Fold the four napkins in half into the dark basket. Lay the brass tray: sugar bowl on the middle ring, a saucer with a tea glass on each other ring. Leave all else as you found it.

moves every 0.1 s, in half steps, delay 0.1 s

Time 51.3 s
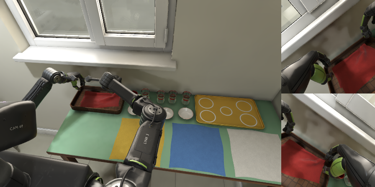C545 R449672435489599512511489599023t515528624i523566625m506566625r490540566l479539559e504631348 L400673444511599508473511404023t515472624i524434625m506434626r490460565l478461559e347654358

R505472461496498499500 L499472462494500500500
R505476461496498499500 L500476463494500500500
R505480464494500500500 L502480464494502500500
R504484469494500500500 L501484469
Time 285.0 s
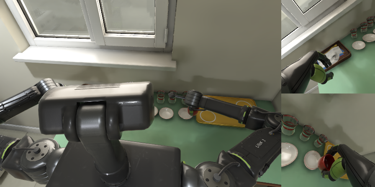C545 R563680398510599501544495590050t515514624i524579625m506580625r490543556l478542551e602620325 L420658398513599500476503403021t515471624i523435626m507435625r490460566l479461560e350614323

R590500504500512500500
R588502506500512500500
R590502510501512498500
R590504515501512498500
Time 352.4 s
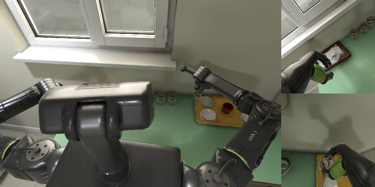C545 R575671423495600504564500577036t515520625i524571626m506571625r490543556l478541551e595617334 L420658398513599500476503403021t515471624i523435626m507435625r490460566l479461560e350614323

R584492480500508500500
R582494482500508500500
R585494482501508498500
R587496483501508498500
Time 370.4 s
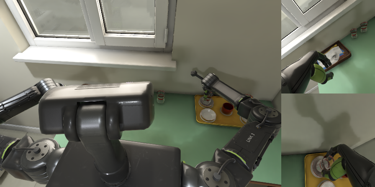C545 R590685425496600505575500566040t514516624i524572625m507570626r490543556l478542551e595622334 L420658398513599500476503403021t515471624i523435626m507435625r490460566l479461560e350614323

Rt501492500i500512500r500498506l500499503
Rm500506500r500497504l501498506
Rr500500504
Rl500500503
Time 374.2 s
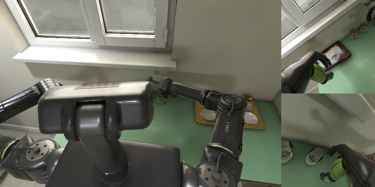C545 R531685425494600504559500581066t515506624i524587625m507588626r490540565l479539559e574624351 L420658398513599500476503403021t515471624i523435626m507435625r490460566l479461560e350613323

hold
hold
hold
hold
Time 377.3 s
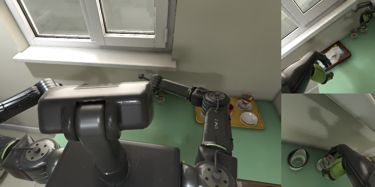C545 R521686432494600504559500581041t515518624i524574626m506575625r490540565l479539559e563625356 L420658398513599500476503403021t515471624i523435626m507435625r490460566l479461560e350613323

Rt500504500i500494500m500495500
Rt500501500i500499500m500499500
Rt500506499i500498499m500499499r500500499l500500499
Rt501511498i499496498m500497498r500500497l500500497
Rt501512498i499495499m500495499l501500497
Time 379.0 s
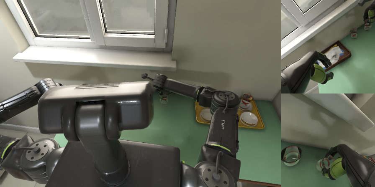C545 R526681426494600504559500581037t515520624i524572626m506572625r490542557l478541551e570622353 L420658398513599500476503403021t515471624i523435626m507435625r490460566l479461560e350613323

R551488457
R557488454r500501499
R562488453
R567486455500502500500
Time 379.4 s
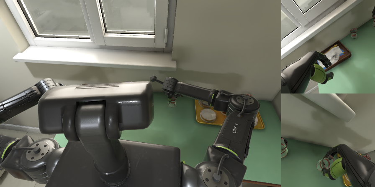C545 R538679417494600504559500581037t515520624i524571625m506572625r490543556l478542551e582620346 L420658398513599500476503403021t515471624i523435626m507435625r490460566l479461560e350613323

R570486457500506500500
R572484457499506502500
R576484455499506502500
R579486455500506500500
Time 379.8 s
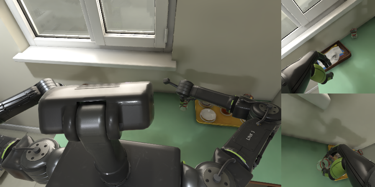C545 R553676408494600505561500579037t515520624i524571625m506572625r490543556l478542551e594618335 L420658398513599500476503403021t515471624i523435626m507435625r490460566l479461560e350613323

R579488455498506499500
R581490457498506499500
R584492459500506500500
R588494463500506500500
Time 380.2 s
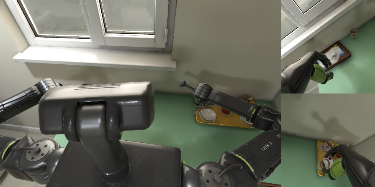C545 R570674399495600505565500576037t515520624i524571625m506572625r490543556l478542551e604617320 L420658398513599500476503403021t515471624i523435626m507435625r490460566l479461560e350613323

R590496467499506502500
R592496474499506502500
R592496480500506500500
R590496483501506498500
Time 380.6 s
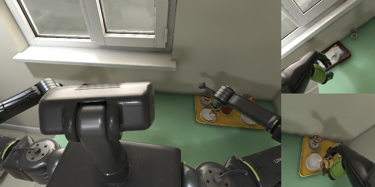C545 R590673392494600504568501573037t515520624i524571625m506572625r490543556l478542551e611616306 L420658398513599500476503403021t515471624i523435626m507435625r490460566l479461560e350613323

R587496486501506498500
R583496488500506500500
R581498489500506500500
R580498493
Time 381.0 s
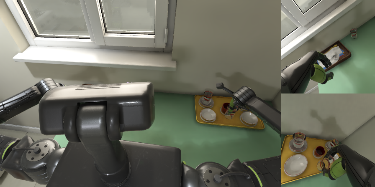C545 R609673390495600505571500570037t515520624i524571625m506572625r490543556l478542551e613616297 L420658398512599500476503403021t515471624i523435626m507435625r490460566l479461560e350613323

R576498498501504498500
R572500502501504498500
R567502506500504500500
R559504506500504500500
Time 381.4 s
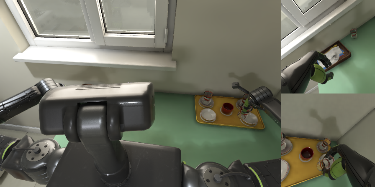C545 R626674390495600505573500568037t515520624i524571625m506572625r490543556l478542551e613616294 L420658398512599500476503403021t515471624i523435626m507435625r490460566l479461560e350613323

R547504507501504498500
R536506505e499496513
R527510505
R520514504
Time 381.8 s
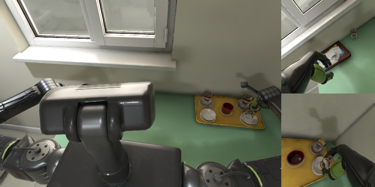C545 R636676391495600505575500566037t515520624i524571625m506572625r490543556l478542551e613616296 L420658398512599500476503403021t515471624i523435626m507435625r490460566l479461560e350614323

R513516501
R506508500
Rt501508499i500496499m500497499
hold
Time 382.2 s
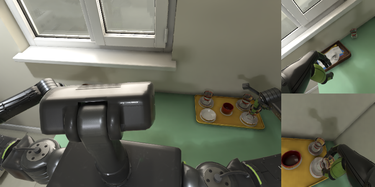C545 R638679392495600506575500566037t515520624i524571625m506572625r490543556l478542551e612617298 L420658398512599500476503403021t515471624i523435626m507435625r490460566l479461560e350614323

hold
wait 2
R497496497
R496496499
hold
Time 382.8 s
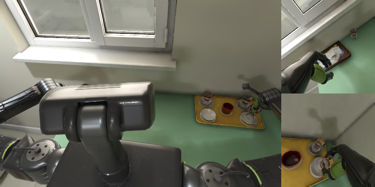C545 R638679392495600506575500566037t515520624i524571625m507572625r490543556l478542551e612617298 L420658398512599500476503403021t515471624i523435626m507435625r490460566l479461560e350614323

hold
hold
R500500497
R500504497
R500510497
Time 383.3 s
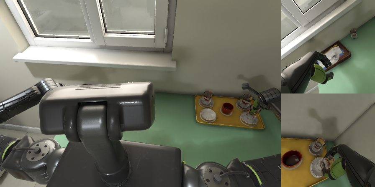C545 R638679392495600506575500566037t515520624i524571625m507572625r490543556l478542551e612617298 L420658398512599500476503403021t515471624i523435626m507435625r490460566l479461560e350614323

R498514499
R500514500
R500512500
R500510497t502509499m499496500
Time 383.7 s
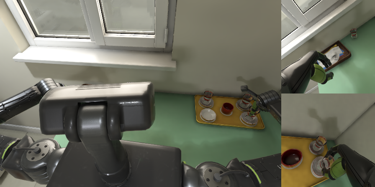C545 R638683392495600506575500566037t515520624i524571625m507572625r490543556l478542551e612618299 L420658398512599500476503403021t515471624i523435626m507435625r490460566l479461560e350614323

R500506497t502511498i499495499m499495499
Rt502512498i499494499
hold
hold
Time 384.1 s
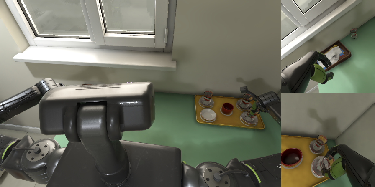C545 R638684392495600506575500566036t516520624i524572625m506572625r490543556l478542551e612618299 L420658398512599500476503403021t515471624i523435626m507435625r490460566l479461560e350614323

Rt500506499i500497499m500498499
Rt499500500i500499500m500500501
Rt500498500i500502500m500502500
Rt500496500i500504500m500504500
Rt500490500i500512500m500512499r500499502l500499501
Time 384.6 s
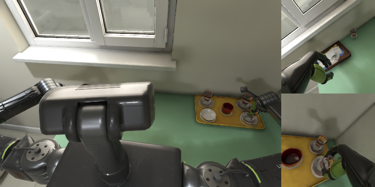C545 R638684392495600506575500566040t516518624i524573625m506573625r490543556l478542551e612618299 L420658398512599500476503403021t515471624i523435626m507435625r490460566l479461560e350614323

Rt499487500i500514500m500514500r500497503l500499503
R498498499t499491500r500498506l500499503
Rr500499504l501499506
Rl501499505
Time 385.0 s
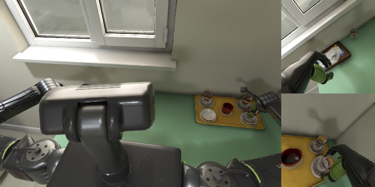C545 R638684392495600506575500566065t515507624i524587625m506587625r490540560l478540554e612618299 L420658398512599500476503403021t515471624i523435626m507435625r490460566l479461560e350614323

Rr500501504
Rm501500500
Rr500500502l500500501
Rr500500502
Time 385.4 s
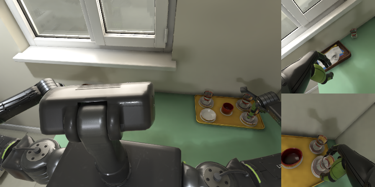C545 R638684392495600506575500566066t515506624i524588625m507588625r490541565l479540559e612618299 L420658398512599500476503403021t515471624i523435626m507435625r490460566l479461560e350614323

Rr500499501
hold
R500490497
R500478497
R500468497
R500464497
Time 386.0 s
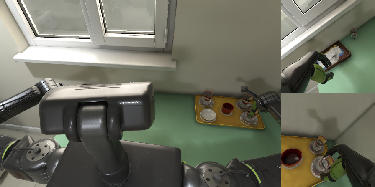C545 R638682392495600506575500566066t515506624i524588625m507588625r490540566l478540559e612618299 L420658398512599500476503403021t515471624i523435626m507435625r490460566l479461560e350614323

R498462499
R498464499
R498474499
R498486499
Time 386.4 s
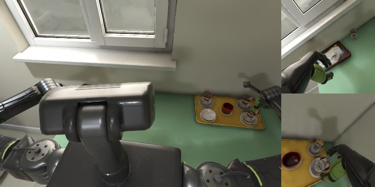C545 R638675392495600506575500566066t515506624i524588625m507588625r490540566l478540559e613616297 L420658398512599500476503403021t515471624i523435626m507435625r490460566l479461560e350614323

hold
hold
R486498495
R471496493500498500500
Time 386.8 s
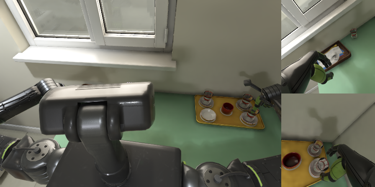C545 R638673392495600506575500566066t515506624i524588625m507588625r490540566l478540559e613616297 L420658398512599500476503403021t515471624i523435626m507435625r490460566l479461560e350614323

R461494493500496500500
R453494493500496500500
R444496494500494500500
R439498497499494502500
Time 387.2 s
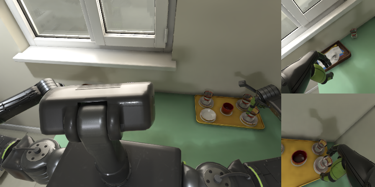C545 R630673391495600506573499568066t515506624i524588625m507588625r490540566l478540559e613616295 L420658398512599500476503403021t515471624i523435626m507435625r490460566l479461560e350614323

R433498500499494502500
R426498502500492500500
R422500504500492500500
R415502505500492500500e497496521
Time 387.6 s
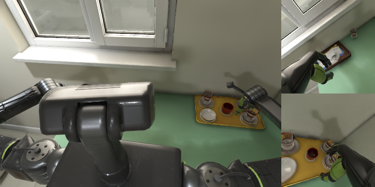C545 R616673391495600505570500572066t515506624i524588625m507588625r490540566l478540559e613616295 L420658398512599500476503403021t515471624i523435626m507435625r490460566l479461560e350614323

R411502507500492500500
R409504510500492500500
R405506515499492502500
R403506516499492502500
